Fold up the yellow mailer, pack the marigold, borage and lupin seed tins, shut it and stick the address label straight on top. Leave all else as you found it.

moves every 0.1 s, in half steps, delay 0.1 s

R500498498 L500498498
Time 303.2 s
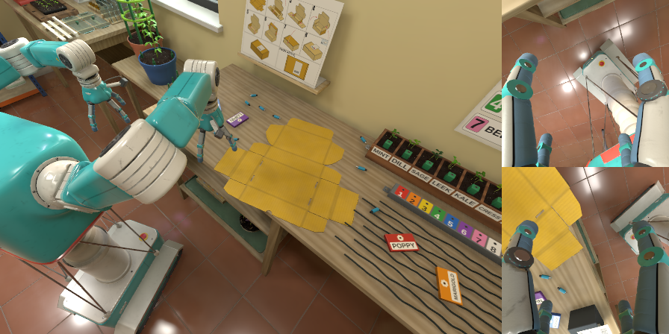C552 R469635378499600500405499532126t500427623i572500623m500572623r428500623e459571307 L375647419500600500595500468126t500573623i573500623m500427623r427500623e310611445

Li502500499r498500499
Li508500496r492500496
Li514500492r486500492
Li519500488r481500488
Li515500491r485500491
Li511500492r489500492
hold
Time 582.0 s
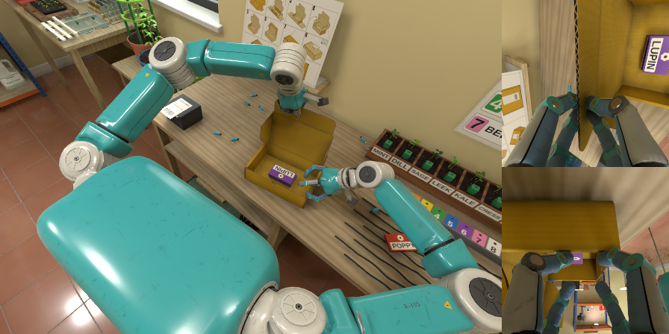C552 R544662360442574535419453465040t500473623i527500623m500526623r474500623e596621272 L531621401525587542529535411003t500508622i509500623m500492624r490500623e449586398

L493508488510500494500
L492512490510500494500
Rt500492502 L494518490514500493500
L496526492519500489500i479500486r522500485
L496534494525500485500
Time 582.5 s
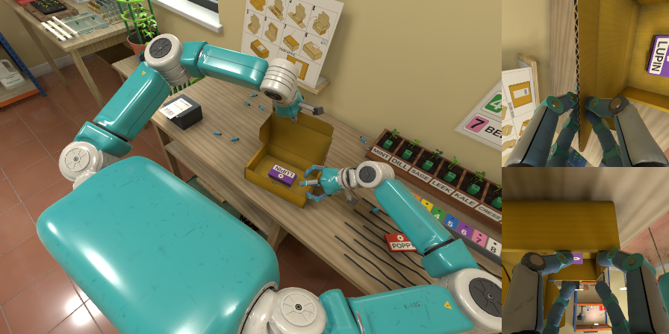C552 R544662360442574535419453465040t500473623i527500623m500526623r474500623e596621273 L529622398532578554533544416002t500507622i509500622m500492623r491500622e447584400

Rt500493502 L498540498529500485500
L500544500529500485500
Ri513500504 L500544502529498483500t500486491i481500488m499523484r519500488
L500544502529498485500
Rt500494502 L502548506527500485500
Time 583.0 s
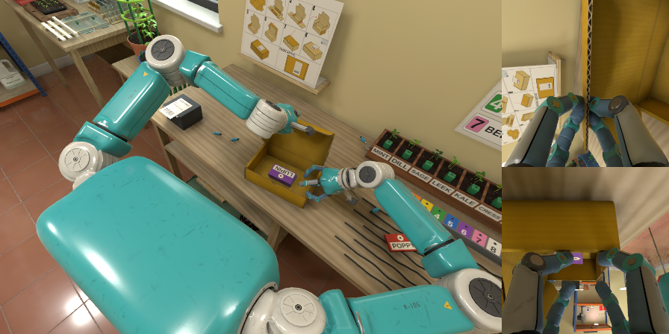C552 R544662360442574535419453465040t500473623i527500624m500526623r474500623e596621273 L528628397543552573542560432002t500508622i508500622m500492623r491500622e448586399

L504548508527500485500
L504550510525500485500i479500485m500524483r522500484
Rt500495501 L504550510525500487500e529526489
Ri513500502 L504550510525498487500e533516480
L504550510521498487500e535512474
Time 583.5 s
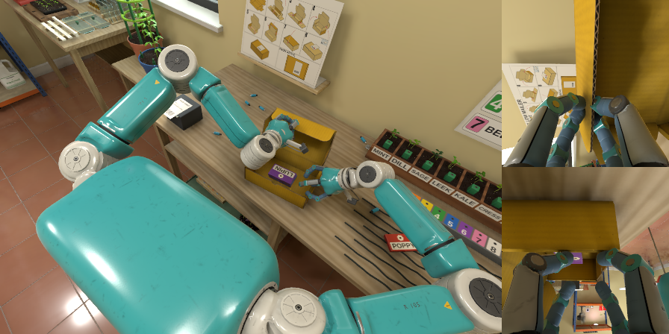C552 R544662360442574534419453465040t500473624i526500624m500526623r474500623e596621273 L530634399550519584554569452004t500510623i508500622m500492623r490500623e455590396

L504548510519500489500e535514472
L504544508512500495500e527510477
Rt500496501 L502538504502500500500e519506483
Le510504490
hold
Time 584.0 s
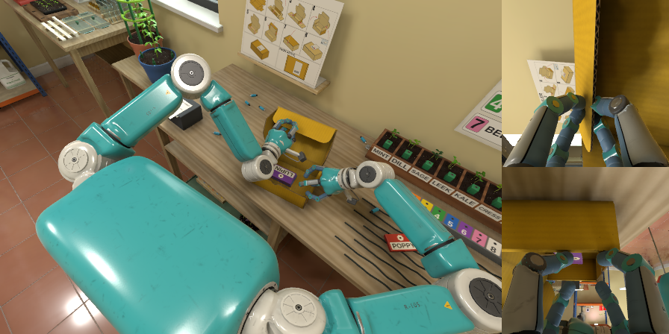C552 R544662360442574534419453465040t500473623i527500624m500526623r474500623e596621273 L531637401551501586561571463005t500510623i508500622m500492623r490500623e461590390

Ri513500502
Rt500496500
hold
Rt500497500
Rt500497501
Ri507500502m500499500r501500500
Rt500503500i496500499m500493498r507500498
Rt500507498i489500496m500488496r512500496
Rt500507498i489500496 L496526498
Rt500503500i495500499m500496499r504500499 L496524496488500507500e500498498
